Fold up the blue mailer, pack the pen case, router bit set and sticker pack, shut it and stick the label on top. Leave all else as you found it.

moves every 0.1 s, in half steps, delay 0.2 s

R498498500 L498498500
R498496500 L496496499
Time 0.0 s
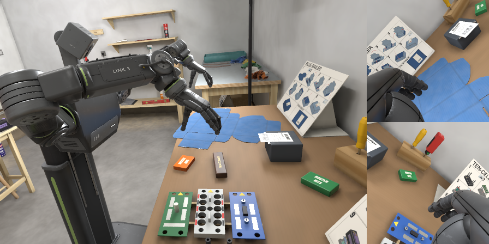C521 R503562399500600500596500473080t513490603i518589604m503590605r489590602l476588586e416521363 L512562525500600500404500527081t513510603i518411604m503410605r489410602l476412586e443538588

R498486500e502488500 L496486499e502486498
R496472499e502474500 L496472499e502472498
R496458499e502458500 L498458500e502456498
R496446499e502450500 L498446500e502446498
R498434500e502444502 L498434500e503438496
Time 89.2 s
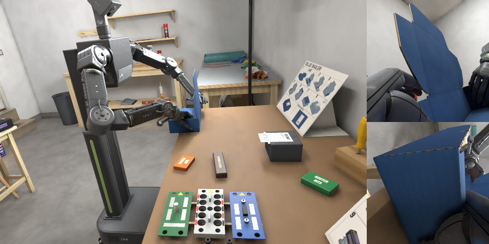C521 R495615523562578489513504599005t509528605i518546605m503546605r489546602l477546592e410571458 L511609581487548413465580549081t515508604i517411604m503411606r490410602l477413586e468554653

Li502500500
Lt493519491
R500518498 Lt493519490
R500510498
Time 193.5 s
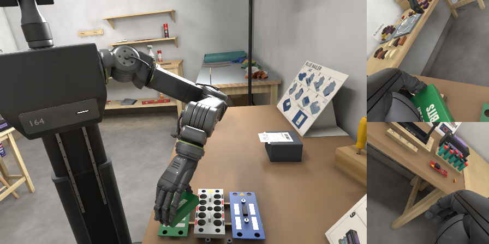C521 R381589305492600504592509462060t513503605i518575606m503576606r490576602l477576591e297518340 L484588356500600500567500574081t513513602i517411604m503414606r489413603l477417588e515557442

B474512555
B471513563
B468514570
Lt499462503i498520504r501506501 B465515575
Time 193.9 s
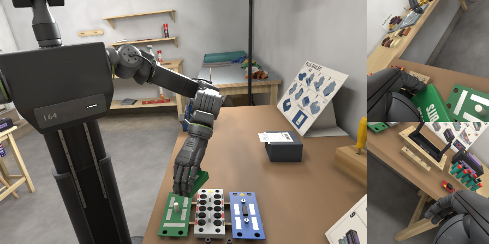C521 R398588315492600502597509476060t513503605i518575606m503576606r490576602l477576591e309518338 L493588380500600500556500583081t513513602i517411604m503414606r489413603l477417588e512557467

B464516579
B463516580
B463516580
B464515578
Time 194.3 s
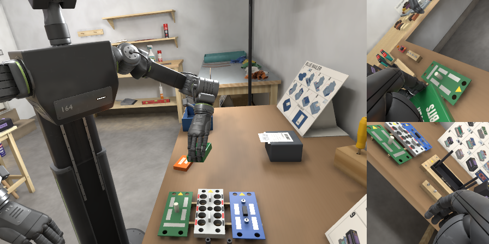C521 R422588334491600500600509498060t513503605i518575606m503576606r490576602l477576591e329518337 L500588419500600500536500593081t513513602i517411604m503414606r489413603l477417588e500557506

B466515574
B468514568
B472512561
B476510552
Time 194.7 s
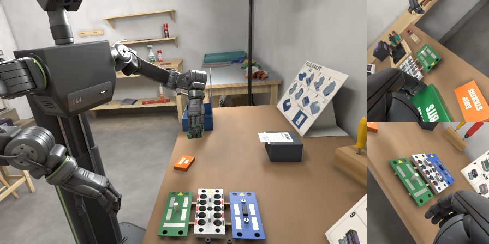C521 R441588359491600498598509520060t513503605i518575606m503576606r490576602l477576591e350518341 L498588459500600499515501599081t512513602i517411604m503414606r489413603l477417588e478557545

B481509542
L498498496502500499500t498463503m502512500r502507501 B486507531
B492504519
B497503508
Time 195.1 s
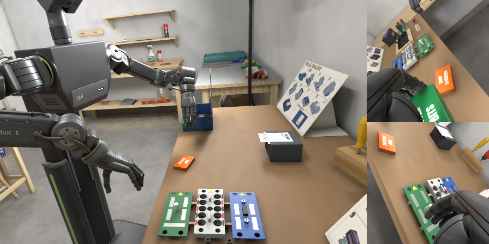C521 R449588377492600497594509534060t513503605i518575606m503576606r490576602l477576591e364518347 L492588484500600499500501600081t512513602i517411604m503414606r489413603l477417588e458557568

B499507504
B499516505
B499526510
B499537514
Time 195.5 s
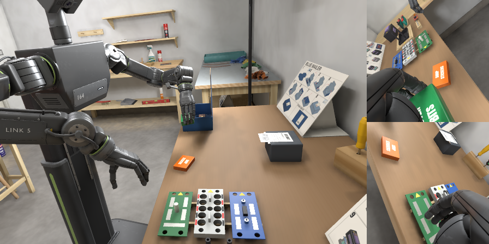C521 R452589381492600497593509536060t513503605i518575606m503576606r490576602l477576591e368518349 L491588489500600501497499600081t512513602i517411604m504414606r490413603l477417588e454557573

B498547518
B498555520
B497560523
B497564525
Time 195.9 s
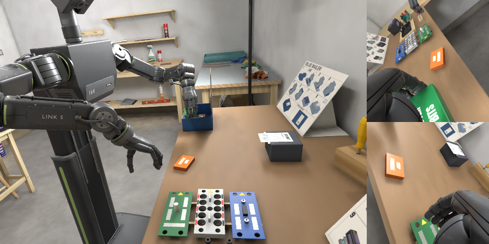C521 R461588401492600497591509540060t513503605i518575606m503576606r490576602l477576591e377518363 L496588511500600500493500600081t512513602i517411604m504414606r490413603l477417588e454557591

Lt500464503i499520504m501512500r500507501 B497567526
B497568526
B496567526
B497564525
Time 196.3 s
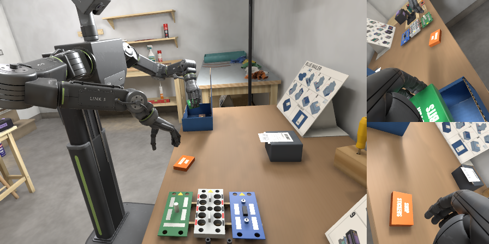C521 R474588434492600496588509547060t513503605i518575606m503576606r490576602l477576591e392518389 L500587546500600500486500599081t512513602i517411604m504414606r489413603l477417588e453557622

B497559523
B498552520
B498544517
B499535513
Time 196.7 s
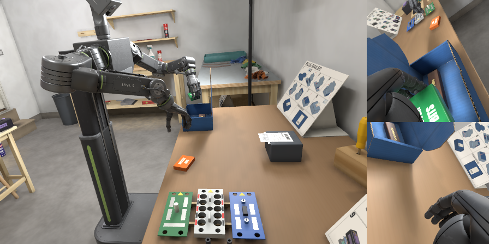C521 R484588467492600495584509553060t513503605i518575606m503576606r490576602l477576591e406518417 L502588581500600500479500598081t512513602i517411604m504414606r489413603l477417588e450557653

B499525510
B500514506
hold
hold
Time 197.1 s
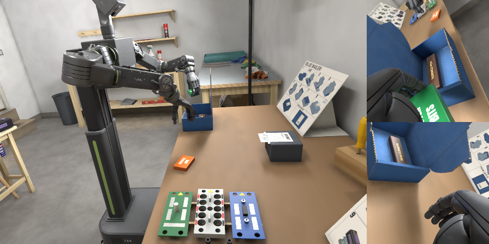C521 R488588484493600495582509556060t513503605i518575606m503576606r490576602l477576591e413518433 L503588599500600500475500597081t512513602i517411604m504414606r489413603l477417588e447557671

hold
hold
hold
hold
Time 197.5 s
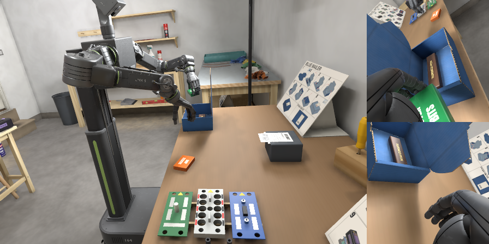C521 R488588484493600495582509556060t513503605i518575606m503576606r490576602l477576591e414518434 L503587598500600500475500597081t512513602i517411604m504414606r489413603l477417588e447557672

hold
Lt501465504m500512500r501508502
hold
hold
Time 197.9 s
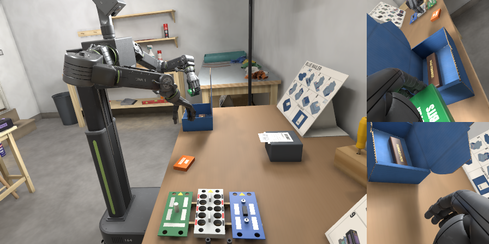C521 R488588484493600495582509556060t513503605i518575606m503576606r490576602l477576591e414518434 L503588599500600500475500597081t512513602i517411604m504414606r489413603l477417588e447557672

Li499519503r501506501
hold
L496500480500504500500e515500490
L489502439500514500500t499465504i499517503m501510500r501505501e539506470
L485506397500522500500e563508449
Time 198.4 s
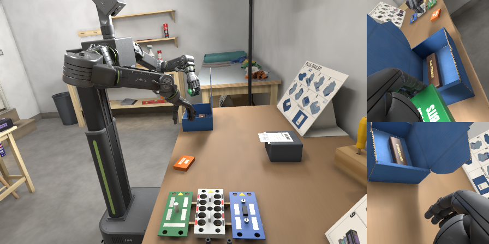C521 R488588484493600495582509556060t513503605i518575606m503576606r490576602l477576591e414518434 L503588598500600500475500597081t513514602i517412604m503415606r489414603l477417588e447557672

L482506375500526500500e575514429
L481506367500528500500e578508421
L482506369498528500500e573512411
L480506369498528498500t498466504e570506406
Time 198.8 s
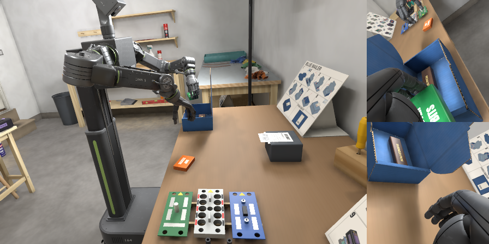C521 R488588484493600495582509556060t513503605i518575606m503576606r490576602l477576591e414518434 L501589581500600501488499599081t513514602i517412604m504415606r489414603l477417588e456558665

L480506369498528498500e565500400
L481518385498526498500e550502408
L487542421
L492568461498508500500
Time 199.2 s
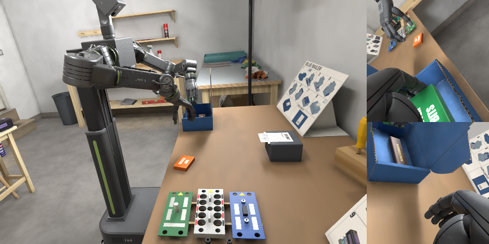C521 R488588484493600495582509556060t513503605i518575606m503576606r490576602l477576591e413518434 L498591558500600500505500600081t512514602i517412604m504415606r489414603l477417588e469559649

L495584489
L496584500e474540487
L496572502500500498500e477536489
L496558502
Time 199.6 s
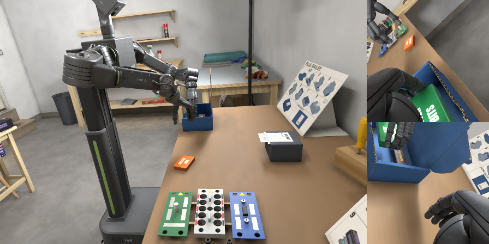C521 R488588484493600495582509556060t513503605i518575606m503576606r490576602l477576591e414518434 L497602550499600500510500599081t512514602i517412604m504415606r489414603l477417588e470563640

L498550500
L498540502
L498524502
hold
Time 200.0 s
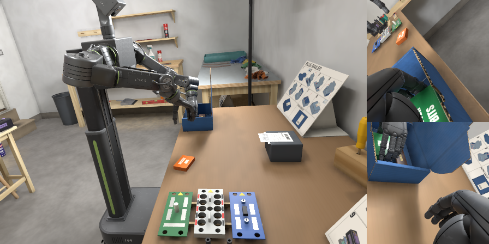C521 R488588484493600495582509556060t513503605i518575606m503576606r490576602l477576591e413518434 L497613550500600500510500599081t512514602i517412604m504415606r489414603l477417588e467568639

hold
hold
R498500484500514498500t500497500i500504500m500503500r500503500l499504498 Lt500473504i499513503m500509500r501504501
R496502466500530498500t500491500i500509500m500509500r500509500l499509496 L498498502t500490503i500505502m500503500r500502500
R495502452500540496500i500509500 L498480502t500501500i500499500m500499500r500499500
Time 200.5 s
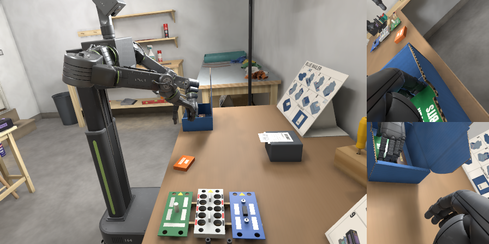C521 R488588484493600495582509556060t513503605i518575606m503576606r490576602l477576591e413518434 L497615550500600500510500599081t512514602i517412604m504415606r489414603l477417588e466569638

R495502450500544496500 L498456500t499501499i500499500m500499500r500499500l500499499
R495502450500544496500 L498430500t500501499i500498499m500498500r500498499l500497498
R495502450500544496500 L498414502t500504498i500495498m500495498r500496498l500494497
R496502450500544496500 L498404502t500504498i500493496m500492496r500492496l500491495
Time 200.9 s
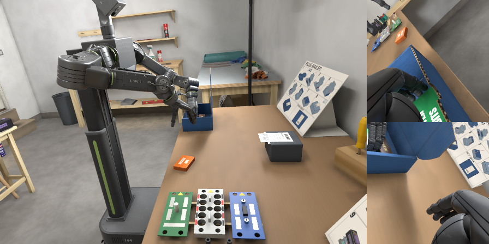C521 R488589477493600497592507538078t513494605i518585606m503584606r490585602l477582589e408519434 L497612550500600500510500599081t512515601i517411604m503413606r489413603l477417588e467568639

R496502450500544496500 L501400510500498500500t500494503i501502501m500502500r500502500l500498499
R496502450500542496500 L507422542500488502500t501483505i501511502m500510501r500510501l500505503
R495502450500542496500 L515446581502474502500t500482504i501514502r500510502l500511506
R495504450498542496500 L518466609502464502500i500510500m500510500r500506500
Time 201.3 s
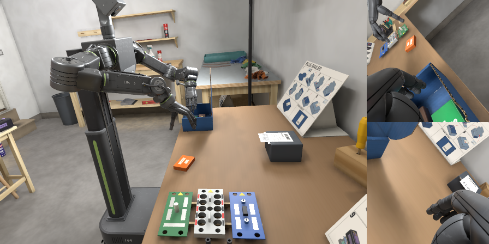C521 R488590468495600499599505512078t513494605i518584606m503585606r490585602l477583588e403520434 L497597550500600500510500600081t512517600i517408603m503408603r489408600l477409584e470563640

R495508452498544496500 L521472618504460502500r500505500
R495524450498544496500 L521476618504458502500t500496500i500503500m500505500r500505500l500502501e458464591
R495544450500544496500 L521476618504458502500t500492501i500505501m500502501r500505500l500503501
R495558450500542496500 L521476616504460502500t500499500i500501500m500502500r500502500l500503501
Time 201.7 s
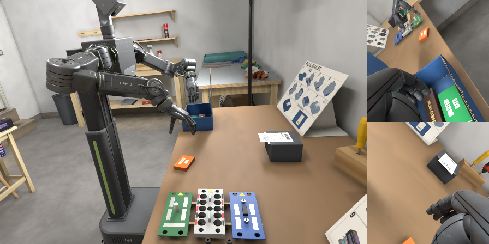C521 R487591459497600500599503486078t513494605i518584606m503585606r490585602l477583588e400521434 L500588566500600501491499600065t512500604i518423605m503421605r489419602l477419589e466559654

R495564456500538496500 L521476618504460502500t500501500m500501500r500501500l500502501
R497568470500526496500 L523474618504460502500
R499570488 L523474618502458502500t500501500e442472557
R498550498 L523474616502460502500e438506537
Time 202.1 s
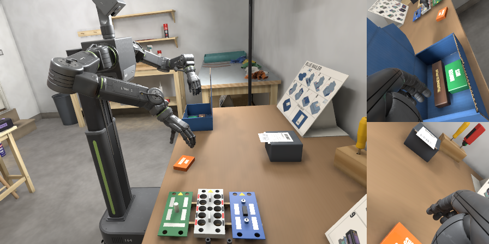C521 R487600450499600500592501461078t513494605i518584606m503585606r490585602l477584588e402521434 L504584587498600503467497594059t512496605i518425605m503424605r489423602l477422591e457551669

R498526502 L521476616504460502500e437536517
L521476618504460502500e442548504
L519478615504460502500e451546497
L513484581504472502500e469532495
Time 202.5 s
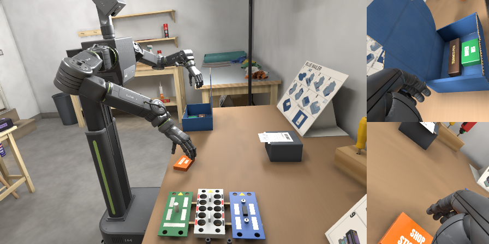C521 R487609448500600500590500456078t513494605i518584606m503585606r490585602l477584588e407523434 L508580607497600503445495583060t512497605i518424605m503424605r489424602l477423591e446550677

hold
hold
hold
L498500500
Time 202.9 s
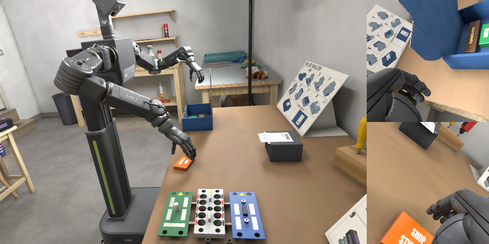C521 R487609448500600500590500456078t513494605i518584606m503585606r490585602l477584588e408523434 L510576622495600504431494572060t512497605i518424605m503424605r489424602l477423591e439556677

hold
hold
R498496502 L496500502
R498496504
hold
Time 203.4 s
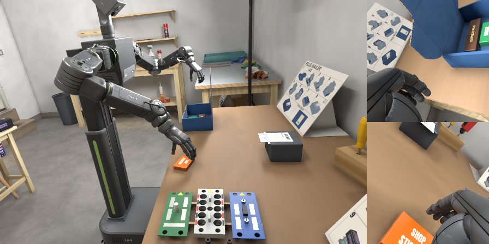C521 R487609448500600500590500456078t513494605i518584606m503585606r490585602l477584588e408523434 L511577623495600505431493572060t512497605i518424605m503424605r489424602l477423591e439556677

hold
hold
R498516496t500502500m500499500r500499500l501500500
R495532494t500504501r500497500l500498501
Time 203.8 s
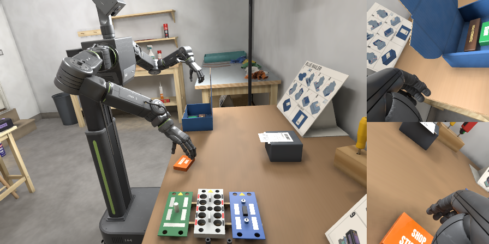C521 R487609448500600500590500456078t513494605i518584606m503585606r490585602l477584588e408523434 L510577623495600505431493572060t512497605i518424605m503424605r489424602l477423591e439556677

R495544494t500516502i500494501m500496500
R498542498t500502500i500498500m500497500
R498528500i500500499
Ri500504498
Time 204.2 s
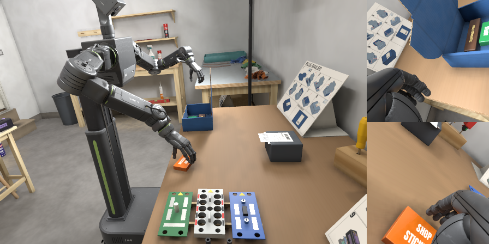C521 R486615448500600500590500456066t513503606i518580607m503582606r490582602l477582589e410523434 L510577623495600505431493572060t512497605i518424605m503424605r489424602l477423591e439556677

Rt500497499i500504498
Rt500501499i500501498m500497499r500497500l500498501
Rt500508500i500497499m500492500r500491500l500493503
Rt500511500i500507498m500488500r500488500l500489502
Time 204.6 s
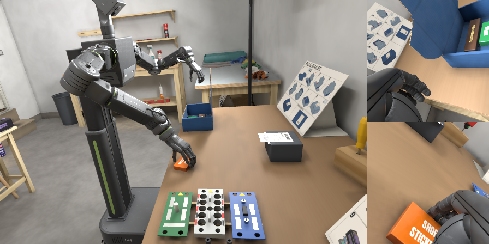C521 R486617448500600500590500456069t513498605i517579607m503581605r490582602l477582589e412525434 L510577623495600505431493572060t512497605i518424605m503424605r489424602l477423591e439556677

Rt500505500i500504499m500498500r500496500l500494502
Rt501513499i500494500m500497499r500499500l500499500
Rt501525496i500482500m500495499r499500500
R498496500t503536491i500478499m500490499r500498500
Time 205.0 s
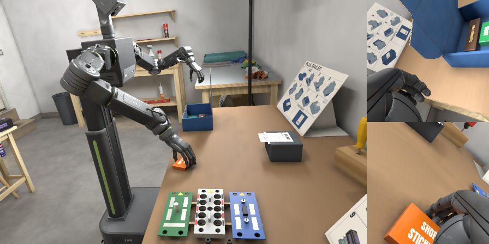C521 R486617448500600500590500456059t513506605i517582606m503573605r490573602l477573592e412525434 L510577623495600505431493572060t512497605i518424605m503424605r489424602l477423591e439556677

R498482500t502532492m501488499r500494500
R500464500t502534490i500480498m501483498l500496500
R498440502m501483497r500493500l500495500
R498424502t500532490i500482498m500485497
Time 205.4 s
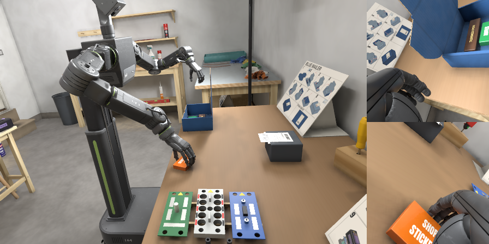C521 R486616447500600500590500456049t514512605i517574606m503574605r489573602l477574592e412524434 L510577623495600505431493572060t512497605i518424605m503424605r489424602l477423591e439556677

R498414500t499528493i500485499m500487498r501495499
R498414500t499524494i500488499m500489498r501496499
R498440502t498521496i500490500m501491499
R498470502t498518497i500492500m501492499r500497500
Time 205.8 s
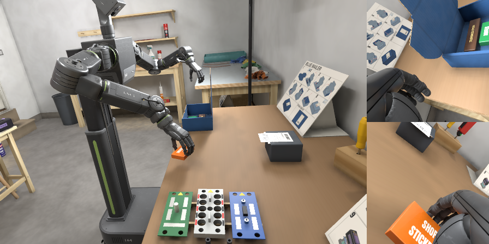C521 R486603448500600500590500456049t514511605i518573606m503572605r490572602l477569592e405522434 L510577623495600505431493572060t512497605i518424605m503424605r489424602l477423591e439556677

Rt498517497i500494500
Rt499516498
R498498500t499518497i500493500m500491499
R499496508t500525495i500490499m500490498
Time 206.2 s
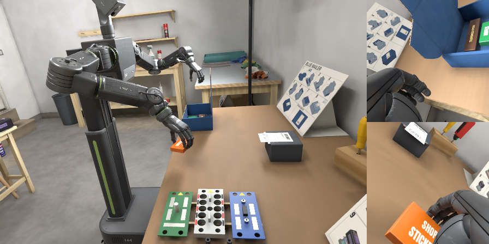C521 R486598448500600500590500456050t513510604i518573606m503572605r490572602l477569592e401521434 L510577623495600505431493572060t512497605i518424605m503424605r489424602l477423591e439556677

R507484542500496500500t500528494i500488499m500489498r500496500
R515472581500492500500t501529493i499487499
R520464610500490500500t501528494i499488500
R522462622500488500500t500526495i500489500r501496500
R522466624500488500500
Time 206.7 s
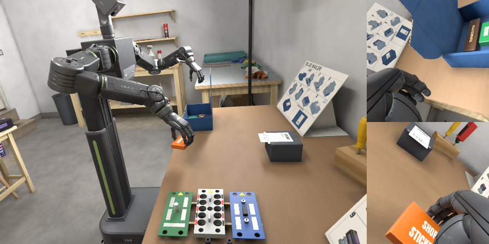C521 R488595453500600500591500458049t513510604i518572605m503572605r489572602l477569592e403521434 L510577623495600505431493572060t512497605i518424605m503424605r489424602l477423591e439556677

R522474624500488500500t500524495i500490499m501490499
R522486624500488500500t500523496
R522496626500488500500i500491500r500497500e618500533
R524502626500488500500t500522496
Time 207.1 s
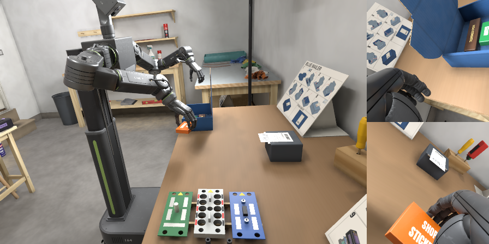C521 R492590475500600500593500464049t513510605i518573606m503572605r490572602l477569592e416521435 L510577623495600505431493572060t512497605i518424605m503424605r489424602l477423591e439556677

R524502628500488500500t499521497i500492500m500491499
R522502626502488500500
R520502629502488500500t500523496i499490500m500490499e617498574
R520502629502488500500t500525495e618478588
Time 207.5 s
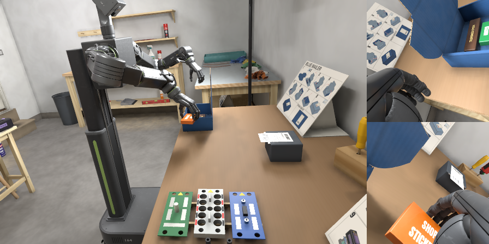C521 R496590497500600499596500471050t513510605i518573606m503572605r490572602l477569592e437522442 L510577623495600505431493572060t512497605i518424605m503424605r489424602l477423591e439556677

R522500626500488500500t501526494i500489499m501489498e618456606 Le500498500
R524500626500488500500t501528493i500487499r501496500e610446619
R524502624500488500500t501529493m501488498e594454622
R522502624500488500500t501528493e581458628
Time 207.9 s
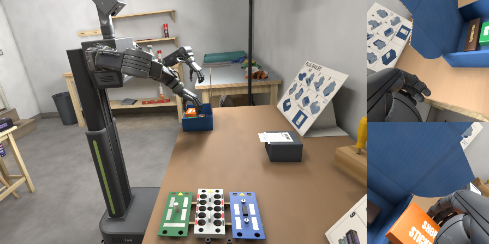C521 R500590520500600500598500478049t513510605i517573606m503572605r490572602l477569592e457519456 L510577623495600505431493572060t512497605i518424605m503424605r489424602l477423591e439556677

R522502622500488500500t501526494i500488499m500489498e564474622
R518508613502488500500t500524495i500489499e548494609
R517522595502490500500t500522496i500491500r500497499e534518589
R509548561t500521497m500490499e523536566
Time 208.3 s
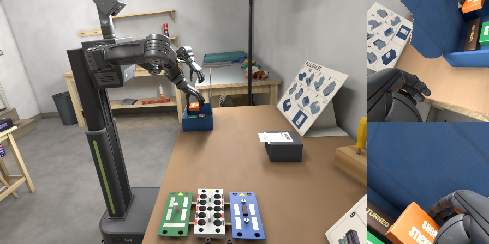C521 R505591542500600499599500485049t513511604i517573606m503572605r490572602l477569592e472512479 L511577623495600505431493572060t512497605i518424605m503424605r489424602l477423591e439555677

R503570528t500519497i500493500m501491499e512554539 Le502502498
R498574504t500518497r500497500e504564514
R498566496t500521497i500492500
R498552496t500524495i499490499m500490498r500496500
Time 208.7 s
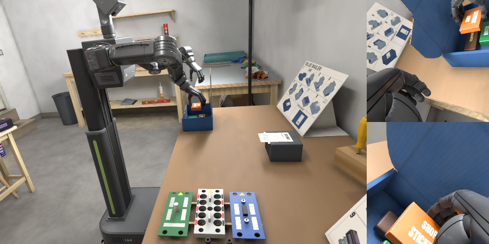C521 R507598555499600499599501489050t513510605i518573606m503572605r490572602l477569592e477516492 L511577623495600505431493572060t512497605i518424605m503424605r489424602l477423591e439555677

R498546496t500526494i499489499m500489498
R496530498t501527494i499488499
R498514496
Rt500525495i500489500
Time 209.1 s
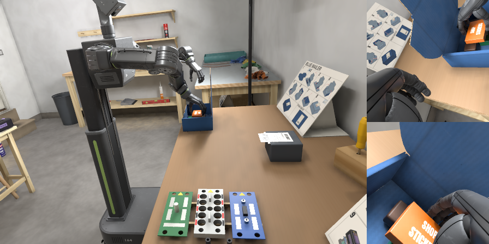C521 R507609555499600500599501489049t513510604i517573605m503572605r490572602l477569592e477525493 L510577623495600505431493572060t512497605i518424605m503424605r489424602l477423591e439556677

Rt500524496i500490500
Rt500522496i500491500m500490499
Rt500521496
Ri500492500m501491499
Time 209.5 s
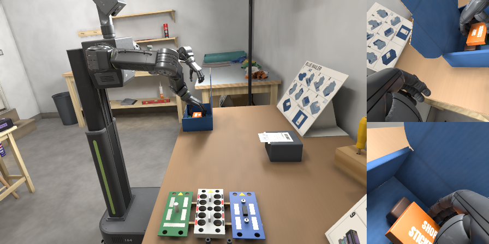C521 R507611555500600500599500489049t513510605i517573606m503572605r490572602l477569592e477527493 L510577623495600505431493572060t512497605i518424605m503424605r489424602l477423591e439556677

R498500498
R500500496t500522496i500491500m501490498
Rt500523495i500490499
hold
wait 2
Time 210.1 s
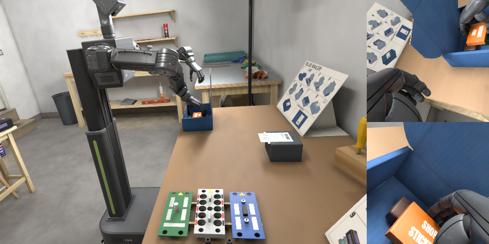C521 R507611555500600500599500489050t513510605i517573606m503572605r490572602l477569592e477527493 L510577623495600505431493572060t512497605i518424605m503424605r489424602l477423591e439556677

Rt499517498i500493500m500493499r500497500 L502500498489496509500t500498500i500504500m500503500r500503500l500502501e506500499
Rt500506500i500498500m500497500r500499500 L506502497476494519500t500496500i500506500m500505500r500505500l500505501e510498497
Rt500499500i500501500m500501500r500501500 L510502497467490528500i500506500m500505500r500505500e512496499
Rt500499500r500502500l500502500 L510504497463490530500t500496500i500504500m500505500r500505500l500505500e512492499
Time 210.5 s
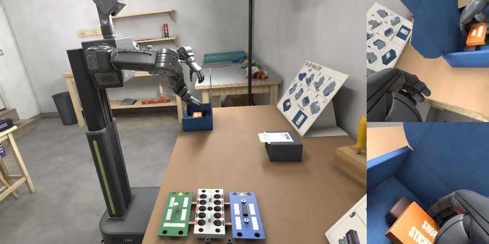C521 R507611555500600500599500489050t513510604i517573605m503572605r490572602l477569592e477527493 L511577623494600503431493572059t512497605i518425605m503425605r489424602l477423591e439556677

Rt500499500i500502500m500502500r500503500l500503500 L510502495463490528500t500496500e513484505
R496496498t500499500i500503500m500503500r500503500 L508502495465490528500t500496500e513478507
R496480498t500494500i500506500m500506500r500505500l500507499 L508502495465490528500i500503500r500501500e513478507
R496464498t500495500i500503500m500504500r500503500 L510504495465490528500t501490499i500506500m500503500e514482502
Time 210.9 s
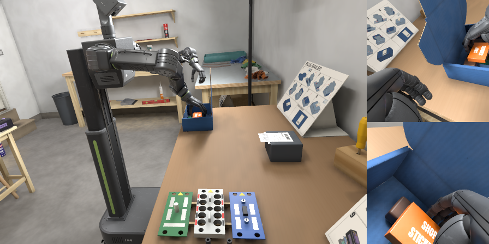C521 R507611555500600500599500489054t513507604i517574605m503574605r490574602l477571592e477527493 L512578622477596482428496569048t512492605i518431605m504431605r489430602l477430592e441554677

R496460496500492500500i500501500m500501500r500501500 L511506495463488526500t500498500i500501500m500501500e510484503
R491468495500480500500t500499500i500497500m500498500r500499500 L515508492462484522500t500501500i500498500m500499500e510490501
R489480493498468502500 L515510488462482520500m500499500e508500497
R485488492498462502500t500501500m500498500r500499500 L518512484464480518500m500499500e505514489
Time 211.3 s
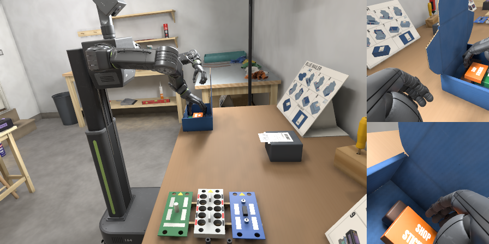C521 R507606555500600500600500490063t513502605i517578605m503578605r489578602l477578591e477524491 L514578620463584460424498565038t513485604i518435605m504433605r489431602l477430592e443550678

R483494492498458502500 L522514479467474514500
R483496492500456502500t500503500i500497500m500497500r500497500l500495501 L525516473473468509500t500501500
R483498490500454504500t500508500i500492500m500492500r500492500l500492501e491476473 L529514467484464502500e497492506
R483496490500456504500t500505500i500495500m500495500r500495500 L530512460495462494500e511442525
